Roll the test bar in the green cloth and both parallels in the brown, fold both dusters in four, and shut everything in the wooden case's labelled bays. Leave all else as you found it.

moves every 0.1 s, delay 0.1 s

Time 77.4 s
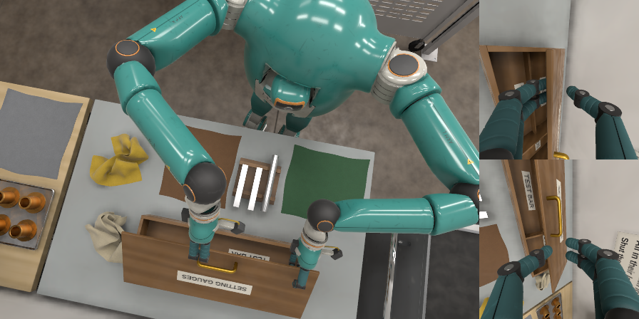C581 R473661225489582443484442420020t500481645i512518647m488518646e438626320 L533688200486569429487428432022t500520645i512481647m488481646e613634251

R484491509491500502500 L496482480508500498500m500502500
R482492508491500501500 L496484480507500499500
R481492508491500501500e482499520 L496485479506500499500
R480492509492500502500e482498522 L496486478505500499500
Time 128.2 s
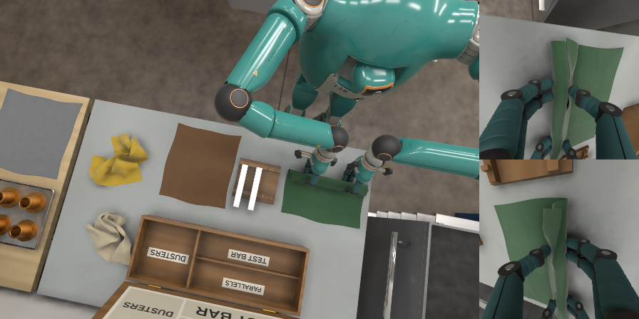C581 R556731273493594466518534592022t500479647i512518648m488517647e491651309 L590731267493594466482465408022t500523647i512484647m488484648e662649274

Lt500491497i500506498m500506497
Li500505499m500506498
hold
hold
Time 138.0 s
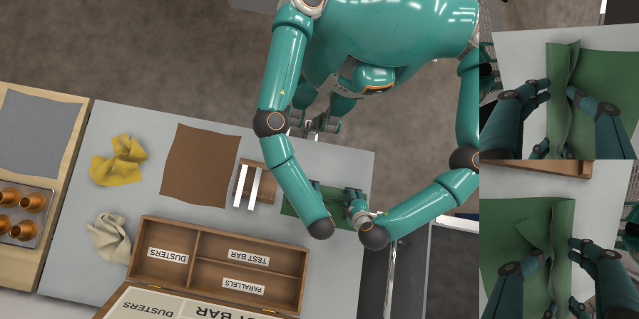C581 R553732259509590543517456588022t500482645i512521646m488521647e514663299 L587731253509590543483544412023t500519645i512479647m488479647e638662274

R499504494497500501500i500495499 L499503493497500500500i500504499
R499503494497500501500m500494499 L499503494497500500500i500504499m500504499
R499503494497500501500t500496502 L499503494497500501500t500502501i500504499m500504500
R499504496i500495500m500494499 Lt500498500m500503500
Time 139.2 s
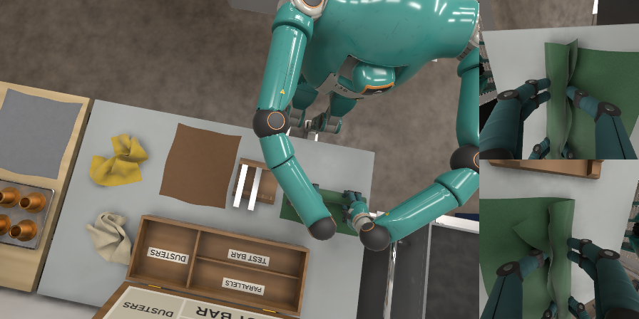C581 R552732257507592538518461590023t500480645i512519647m488520647e514663299 L587731251508592538482539410023t500519645i512479647m488480647e638661274

Rt500497502
Ri500494498 Lt500496499
Lt500497499i500505499m500504499
hold
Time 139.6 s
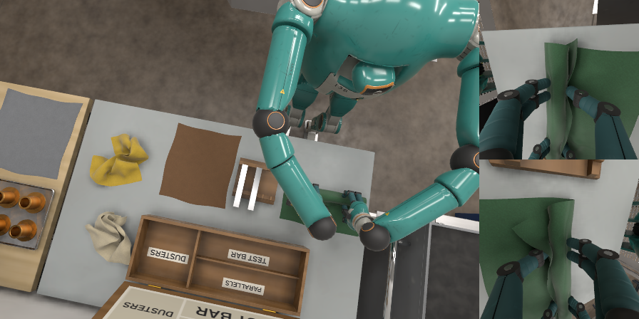C581 R552731257507592538518461591023t500479646i512519647m488519647e514662299 L587731251508592538482539410023t500519645i512479647m488480647e638661274

Lt500498499
Li500504499m500503499
hold
Lt500497499i500505499m500504499
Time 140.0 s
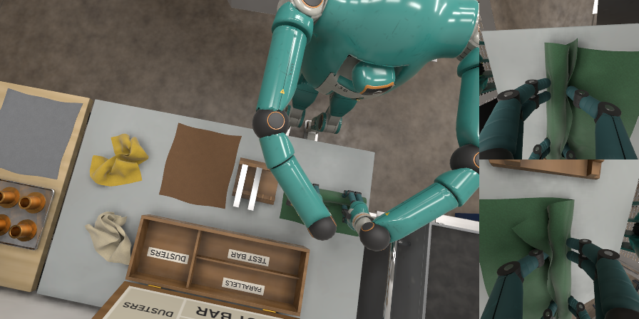C581 R552731257507592538518461591022t500479646i512519646m488519647e514662299 L587731251508592538482539410023t500519645i512479647m488480646e638661274

Rt500498501 Lt500495499i500506499m500505499
Lt500494498i500507498
Ri500495499 Lm500506499
hold
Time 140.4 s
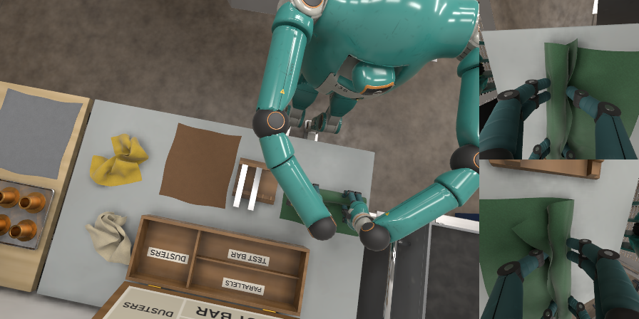C581 R552731257507592538518461590022t500479646i512519646m488519647e514662299 L587731251508592538482539410023t500519645i512479647m488480646e638661274

Lt500495499m500505499
Rt500498500
hold
Ri500496499 Lt500496499i500506499
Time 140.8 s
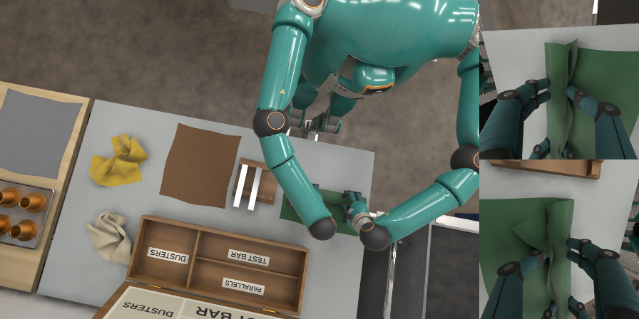C581 R552731256507592538518461590023t500479646i512519646m488519647e514662299 L587731251508592538482539410023t500519645i512479647m488480647e638661274

Rt500499501 Lm500504499
Lt500497499i500505499
hold
Lt500498499m500503499
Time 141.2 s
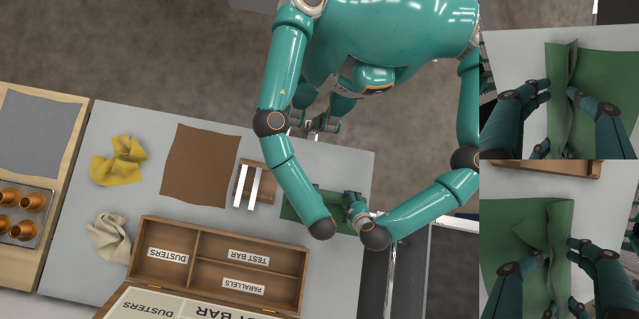C581 R552732256507592538518461590022t500479645i512519647m488519647e514662299 L587731250508592538482539410023t500519645i512479647m488480647e638661274

Li500504499
Rt500499501
Lt500496499i500505499m500504499
Lt500495499i500507499m500505499
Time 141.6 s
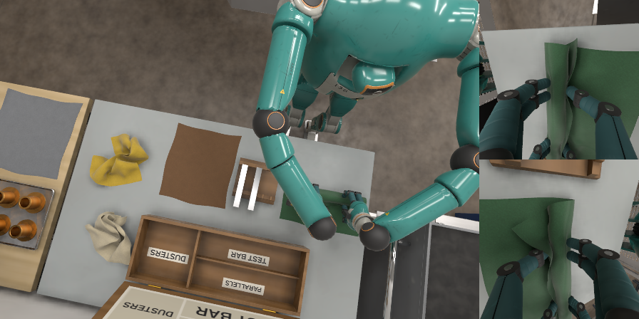C581 R552732256507592538518462591022t500479646i512519647m488519647e514662299 L587731251508592538482539410023t500519645i512479647m488480646e638661274

Lt500494498i500507498m500506499
hold
Lt500495499m500505499
Rt500499500 Lt500496499i500506499
Rm500495498
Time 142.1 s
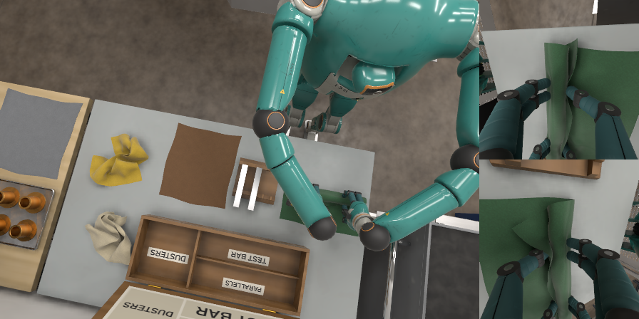C581 R552731256507592538518462591022t500480646i512519647m488519647e514662299 L587731250508592538482539410023t500519645i512479647m488480647e638661274

Rt500500501
Rt500500501m500495499 Lm500504499
Rm500495499 Lt500497499i500505498
hold
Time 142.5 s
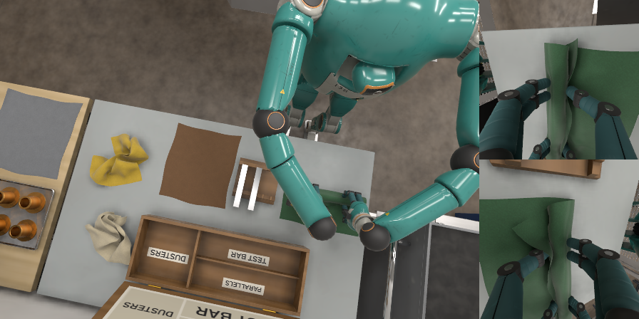C581 R552732256507592538518462591022t500480646i512519647m488519646e514662299 L587731250508592538482539410023t500519645i512479647m488480647e638661274

Lt500498499m500503499
Lt500497499i500505499m500504499
Lt500495499i500506499m500505499
Lt500493498i500508498m500507498
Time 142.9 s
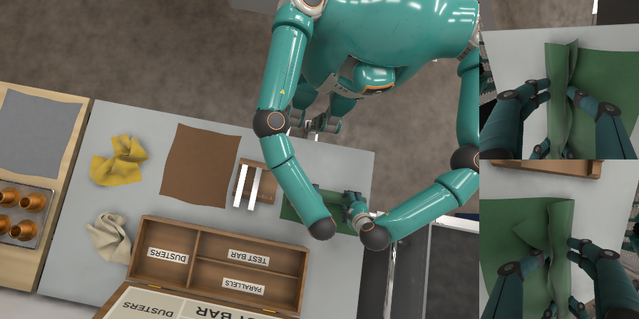C581 R552732256507592538518462591022t500480646i512519647m488519647e514662299 L587731250508592538482539410023t500519645i512479647m488480646e638661274

hold
Lt500494498i500507498m500506498
Lm500506499
Rt500499500 Lt500495498m500505499
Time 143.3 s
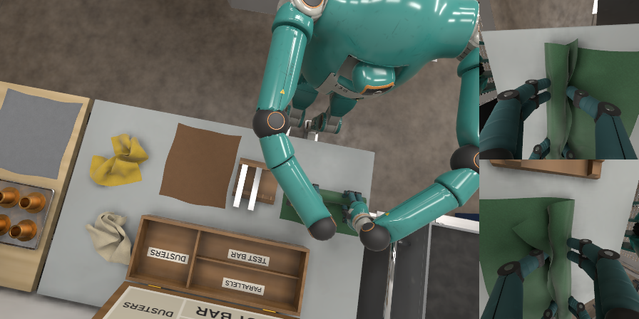C581 R552732256507592538518462591022t500480646i512519647m488519647e514662299 L587731250508592538482539410023t500519645i512479647m488480646e638661274

Rt500499500i500495498
Rt500499500
Rt500500501 Lm500506499
Rt500500501 Lt500494498
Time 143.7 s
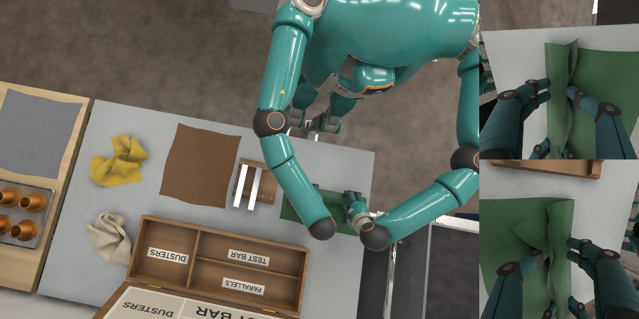C581 R552732256507592538518461590022t500480645i512519646m488519647e514663299 L587731250508592538482539410023t500519645i512479647m488480646e638661274

Rt500500501 Lt500493498i500508498
Rt500500499i500495499
Rt500500499
Rt500500499 Lt500494498i500507498
Rt500500501
Rt500502500i500497499m500496499
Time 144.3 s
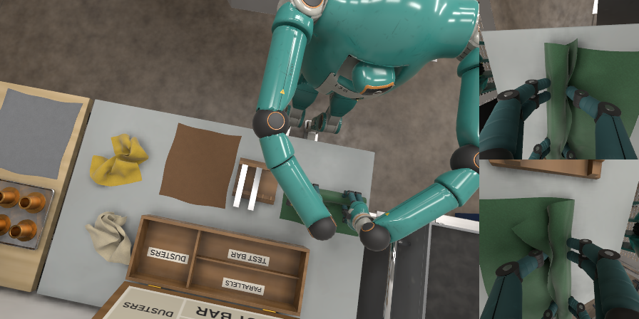C581 R552732256507592538518461590023t500479645i512519646m488519647e514663299 L587731250508592538482539410022t500519645i512479647m488480647e638661274

Rt500505499i500496499m500495499 Lt500495499
Rt500507498i500494498m500493498
Lm500505499
Rt500506498m500494498 Li500506499
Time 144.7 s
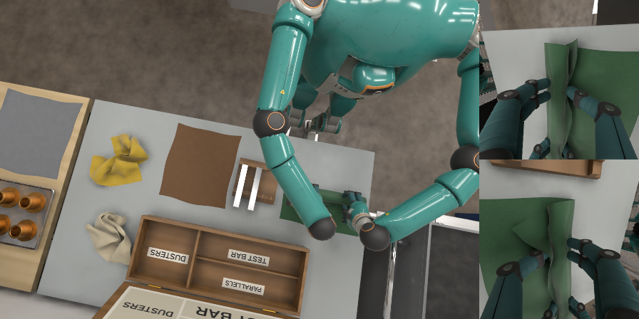C581 R552732256507592538518461590022t500480645i512520646m488519647e514663299 L587731250508592538482539410023t500519645i512479647m488480647e638661274

Ri500495499 Lt500496499
Rt500505499 Lm500504499
Lt500497499i500505499
Rt500506498i500493498m500493498 Lt500498499
Ri500494498 Lm500503499
hold
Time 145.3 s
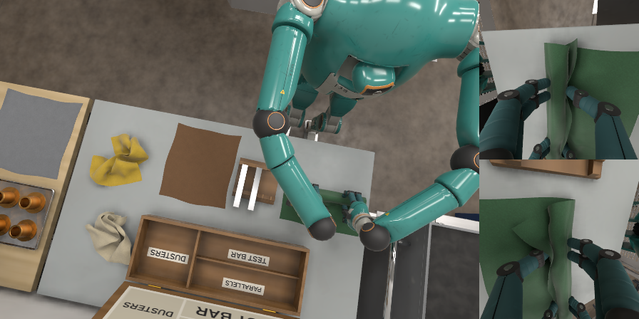C581 R552732256508592538518461590022t500481645i512520646m488520647e514663299 L587731250508592538482539410023t500519645i512479647m488480647e638661274

Lm500504499
Ri500493498 Lt500496499i500506498m500505499
Rt500506498m500492498 Lt500495499i500507498
Rt500507498 Lm500506499
hold
Lm500505499
Lt500496499i500506499
hold
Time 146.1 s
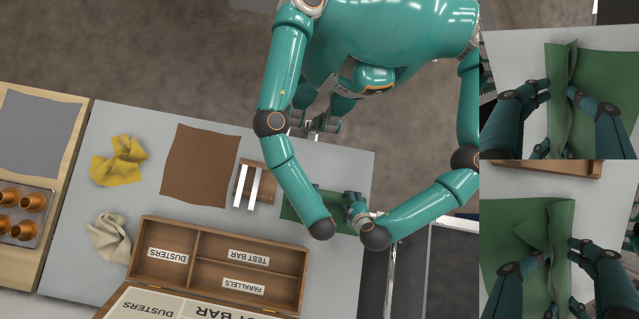C581 R552732256508592538518461590022t500481645i512520646m488520647e514663299 L587731250508592538482539410023t500519645i512479647m488480647e638661274

R499502500t500505498m500493498 L500502499t500497499i500505499m500504499
R499501500t500502500i500497500m500497499 L500501499t500499500i500503499m500502499
R499500500t500499501i500500501m500500499 L500499500t500502500i500501499m500500499
R500498501t500498501i500501500m500501500 L500498500m500500499
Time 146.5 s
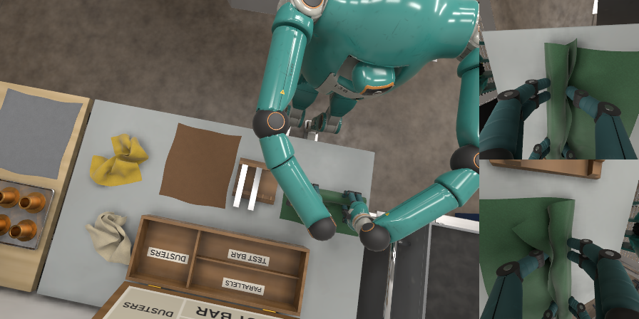C581 R552732256507592538518461590023t500480645i512520646m488520646e514663299 L587731250508592539482539410023t500519645i512479647m488479647e638661274

R500498502i500501500 L500498502t500502500m500500501
R501498504 L501498504m500500501
R501499505 L501499505
R501500506 L501500505
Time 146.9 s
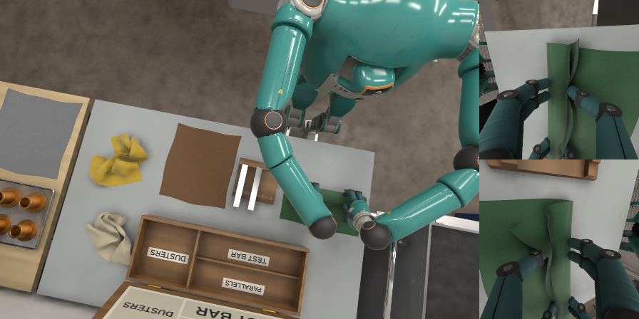C581 R552731257507592538518462590025t500479645i512521647m488520646e512662299 L587730251508592538482539410025t500521645i512480646m488479647e640660274

R501501506 L501501506
R501501506 L501501506
R501501506 L501501506
R501501506 L502501506
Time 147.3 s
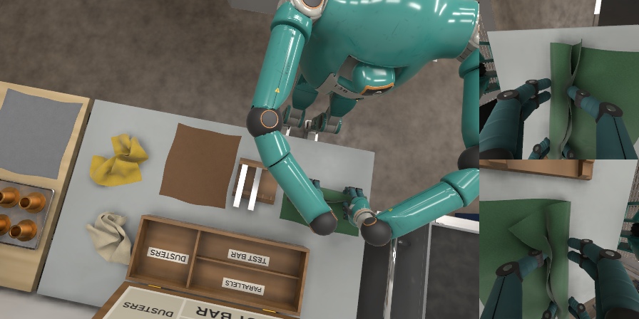C581 R553731260507592538518462591025t500478646i512521647m488520646e510662300 L587730253508592538482539410025t500521645i512480646m488479647e642659273

R501501505 L502501505
R501501505 L501501505
R501500504 L500501504
R501500503 L500501503
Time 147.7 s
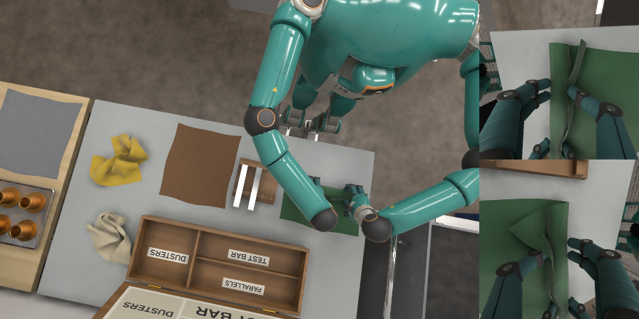C581 R553731262507592538518461590025t500478646i512521647m488520646e508661301 L588730256508592538482539410025t500522645i512480646m488479647e644659273

hold
R500501501 L501500501
hold
hold
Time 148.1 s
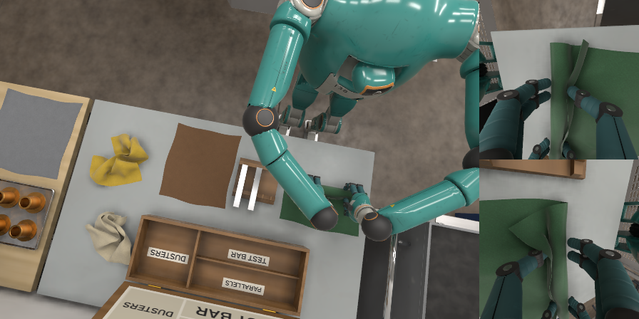C581 R554731263507592538518461590025t500478646i512521647m488520646e507661301 L588730257508592538482539410025t500522645i512480646m488479647e644659273

hold
hold
hold
R501500500496500500500t500497500i500503500m500504500 L499501500495500501500t500504500i500496500m500497499
R501499500491500501500 L499501500491500503500
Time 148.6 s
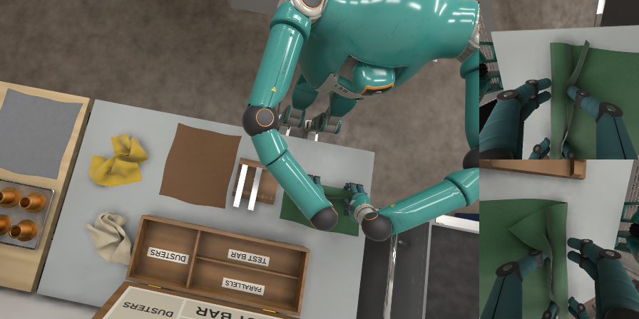C581 R554731263507592537518462591025t500478646i512521647m488520646e507661301 L588730257508592537482538409025t500522645i512480646m488479647e645659273

R500498501487500503500t500497500i500503500m500503500 L500499501487500503500t500503500m500497500
R500500502485500503500e481485507 L501499502485500503500
R500500503484500503500 L501500503484500503500
R500500504484500503500 L501501504485500503500
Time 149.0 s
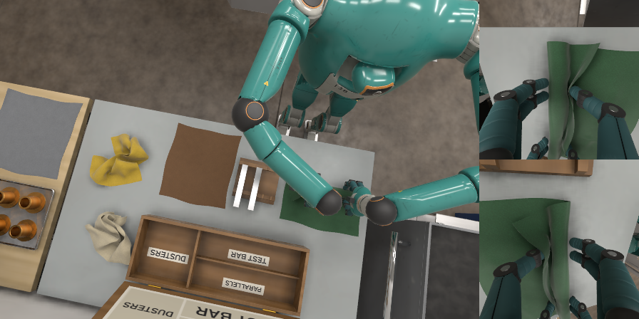C581 R554731263504598518519481596032t500475646i512524647m488524646e501657303 L588730257504598518481518404032t500525645i512476646m488476647e652654273

R501500504484500503500 L500499504484501504500
R501501504484500503500 L500500504484501504500
R501501504484500503500 L501501504485500503500
R500501503485500503500 L501501504485500503500
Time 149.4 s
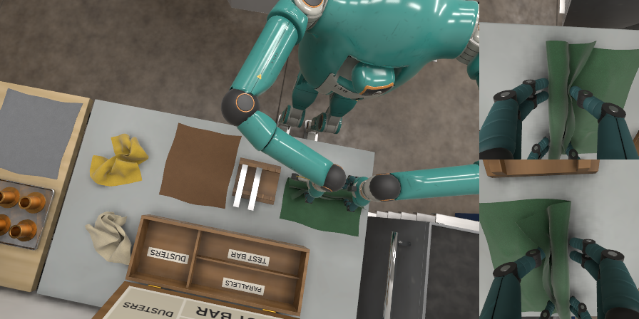C581 R554731263499600497519503598032t500475646i512524647m488524646e495653307 L588730257499600497480496402032t500525645i512476646m488476647e658650273

R500501503485500502500 L500501504485500503500
R501501503486500502500 L500501503486500503500
R500502503488500502500 L501501503489500502500
R500502502491500502500 L500501502491500502500e500497500
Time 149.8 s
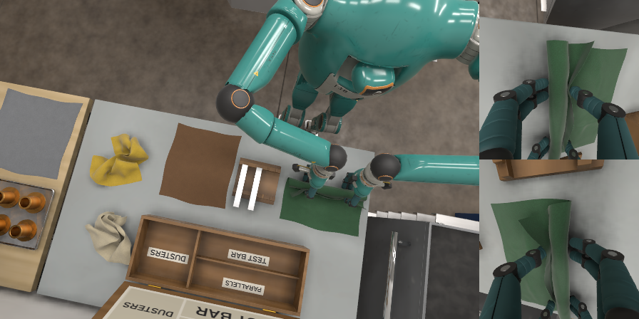C581 R554731264495596473518528594032t500475646i512524647m488524646e492651308 L588730258495596473481472406032t500525645i512476646m488476647e661648274

R500501501495500501500e501497500 L500501501
hold
L500500500500500500500
hold
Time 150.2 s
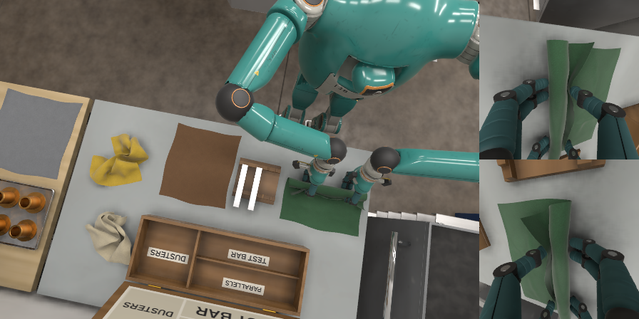C581 R554731264494594466518534592032t500475646i512524647m488524646e491650309 L588730259493594467482466408032t500525645i512476646m488476647e661647274

hold
Rt500505500i500496500m500496500 L500501500t500496500i500503500m500505500
R500500500500501501500i500495500m500495500 Li500504500
Rt500505500i500495500 Lt500496500i500504500m500505500
Rt500505500i500495500m500495500 Lt500496500i500504500m500505500
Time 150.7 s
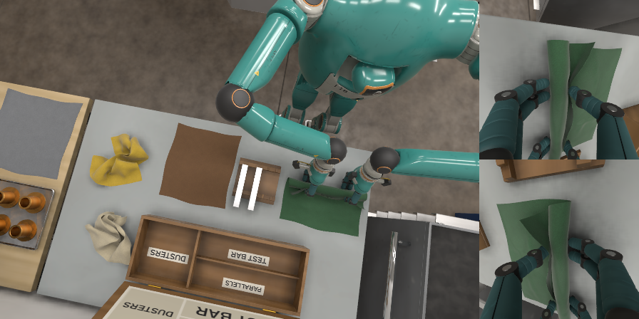C581 R554731265493594467518534592026t500478646i512521647m488521647e492650308 L588731259493594467482466408027t500523645i512478646m488479647e660647274

Rt500506500i500495500m500495500 Lt500496500i500504500m500506500
Ri500494500m500495500 Lt500495500i500504500
Rt500502499i500494500m500494500 Li500505500m500507499
R500501500i500498499m500493499 Lt500499499i500505500m500508499
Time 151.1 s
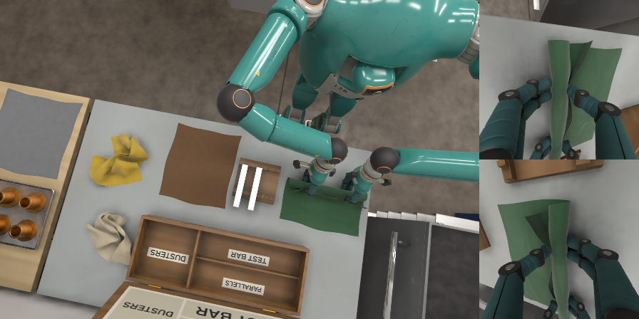C581 R554731265493594467519534592023t500479647i512519647m488519647e492650308 L588731259493594467482466408022t500521646i512481646m488481648e660647274

Rm500492499 Li500506500m500503499
Ri500497499m500497499 Li500506500
Rt500508497i500494498m500495498 Lt500498499i500507499
Rt500512496i500492498m500492497 Li500508499
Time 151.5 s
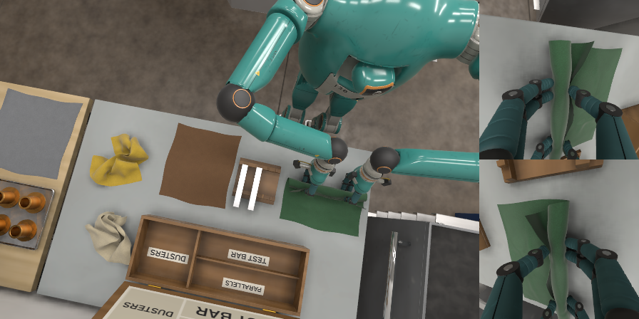C581 R554731265493594467519534592023t500477647i512517647m488517648e492650308 L588731259493594467482466408022t500523646i512484648m488484648e660647274

Rt500514495i500490497m500490496 Li500504498m500502499
Lt500493498i500506497m500505498
Rt500512496i500492497m500492497 Lt500489496i500508496m500507497
Rt500508498i500495499m500495499 Lt500487496i500510497m500508498
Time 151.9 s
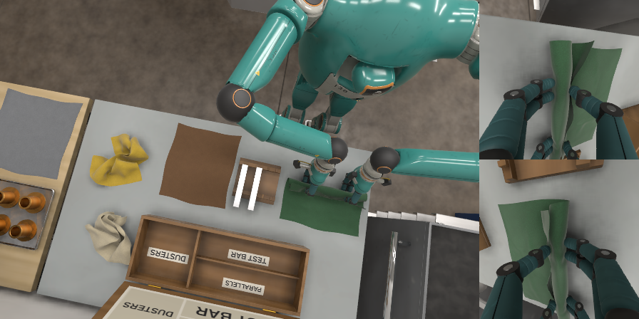C581 R554731265493594466519534592020t500479646i512515647m488516647e492650308 L588731259493594467482466408021t500524646i512486647m488486646e660647274

Li500509497m500507498
hold
Rt500509497i500494498m500494498 Lt500492498i500506498m500504499
Rt500510497i500493498 Lt500493498m500503499
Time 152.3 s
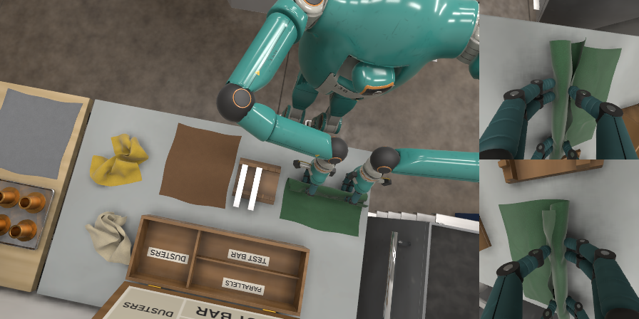C581 R554731265493594466519534592020t500478646i512515647m488516647e492650308 L588730259493594467482466408019t500523646i512486647m488487646e661647274

Rt500511496i500492497m500493497
Rt500512496m500492497
Rt500513496i500491497
hold
hold
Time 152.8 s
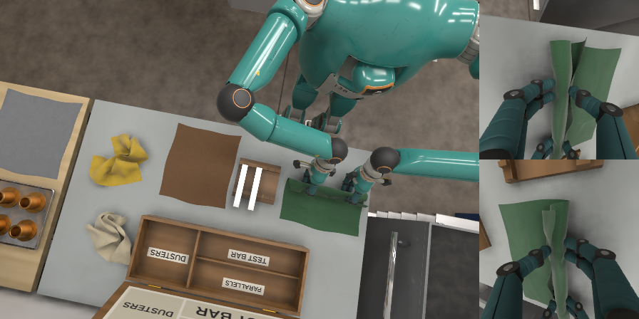C581 R554731265493594466519534592019t500479646i512515647m488515646e492650308 L588730259493594466482466408020t500523646i512486647m488487646e661647274

Rt500509498i500495498m500495499
Rt500508498
hold
hold
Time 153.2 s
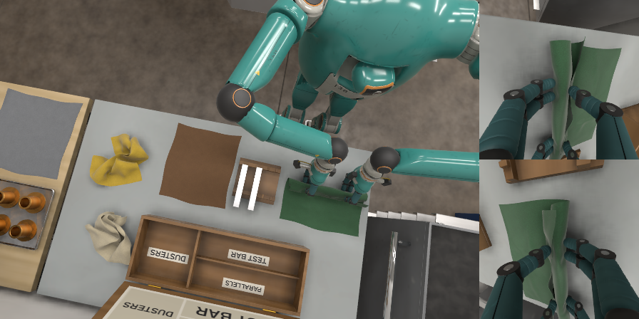C581 R554731265493594466519535592019t500479646i512515647m488515647e492650308 L588730259493594466482466408019t500523646i512486647m488487646e661647274

hold
hold
hold
hold
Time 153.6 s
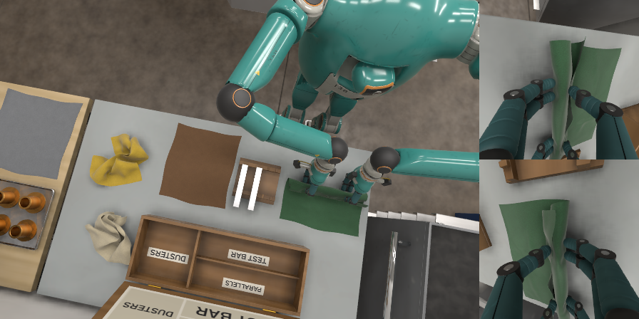C581 R554731265493594466519535592019t500479646i512515647m488515647e492650308 L588730259493594466482466408020t500523646i512486647m488487646e661647274

hold
hold
hold
hold
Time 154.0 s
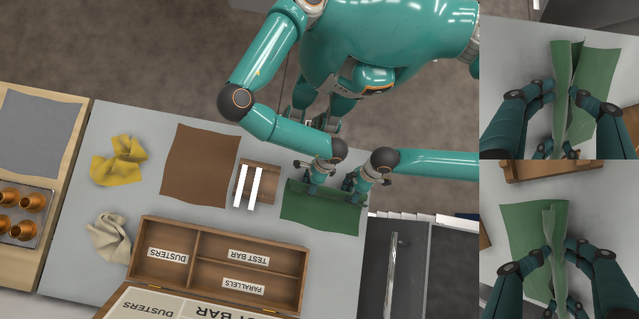C581 R554731265493594466519535592019t500479646i512515646m488515647e492650308 L588730259493594466482466408019t500523646i512486647m488487646e661647274

hold
hold
hold
hold
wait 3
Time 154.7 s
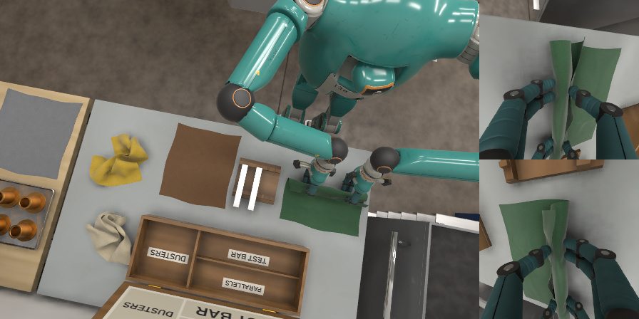C581 R554731265493594466519535592019t500479646i512515646m488515647e492650308 L588730259493594466482466408019t500523646i512486647m488487646e661647274

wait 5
R500503500 L501501499
R500503499501499499500
R499503498503499498500 L501501498502500499500
R499503498506500498500 L500501497506500498500
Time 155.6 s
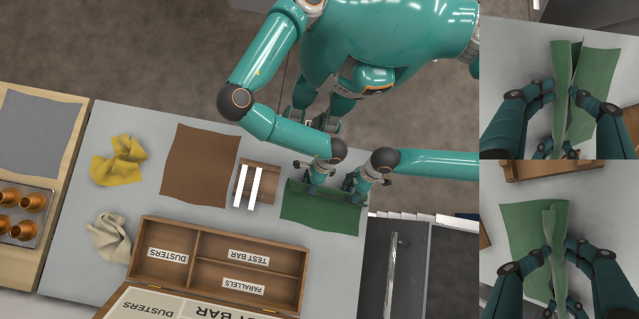C581 R554731264494594467518534592019t500479646i512515646m488515647e492650308 L588730259493594467481466408019t500523646i512486647m488487646e661647274

R499503497509500499500 L500501496509500498500
R499503496511500498500 L500501495511500498500
R499503495513500498500 L500501494512500497500
R499503495514500498500 L500501494513500497500
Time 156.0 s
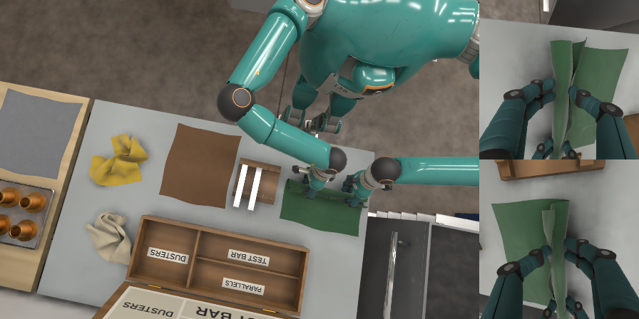C581 R554730263497598479519521596019t500479646i512515646m488515647e492650308 L588730258496598480481479404019t500523646i512486647m488487646e660647274

R499503495515500497500 L500501494514499497500
R499503495515500497500 L500502494514499497500
R499503495515500497500 L500502494514500497500
R499503495514500498500 L500502494514500497500
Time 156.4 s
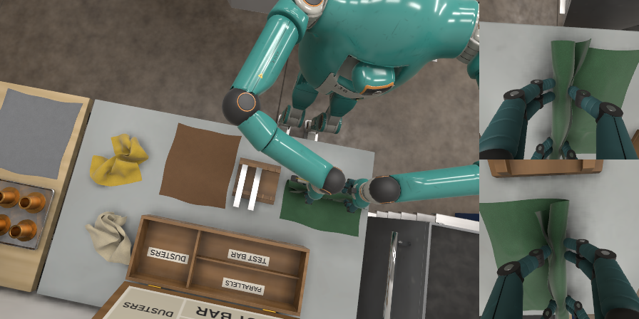C581 R554730262501600500520500598019t500479646i512515646m488515647e495652306 L588730256500600500481500402019t500522646i512486647m488487646e657649273

R499504495514500498500 L500503494514500497500
R499504496514500497500 L500503494514500497500
R499504496514500497500 L500503494514500497500
R499504495514500497500 L500504495513500497500
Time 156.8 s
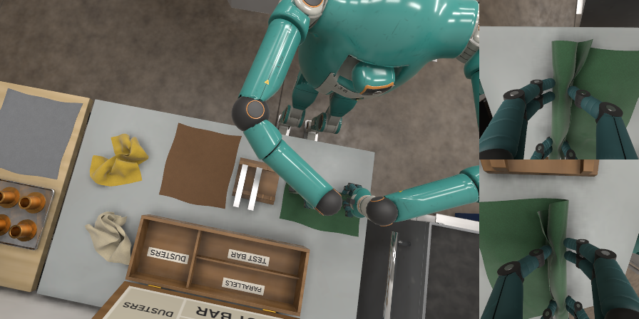C581 R553730260505598520520479596018t500480646i512515646m488515647e501656303 L587729255504598521481521404019t500522645i512486647m488486646e651653273

R499504496513500498500 L501504496512500497500
R499504497510500498500 L501504496510500497500
R499504498508499499500 L501504497508500498500
R500503499506499499500 L501503499505500499500
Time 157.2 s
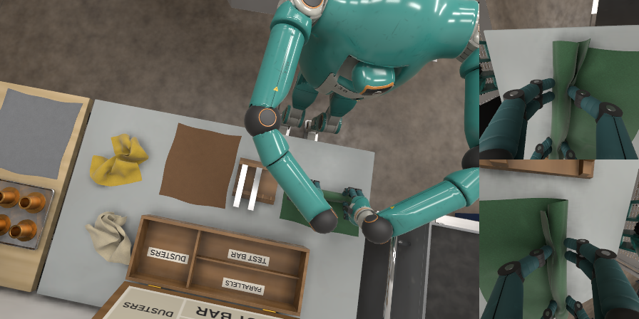C581 R553730259508593536518463591018t500480646i512515646m488516647e509660301 L587729253507593537482537409019t500521645i512486647m488486646e643658273

R500503500
L501503500
hold
hold
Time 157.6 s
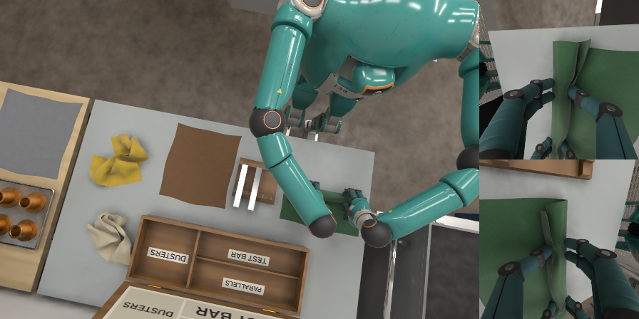C581 R553730259508591540518459590018t500480646i512515646m488516647e512662300 L587729253507592539482540410019t500521645i512486647m488486646e641659273

hold
hold
hold
hold
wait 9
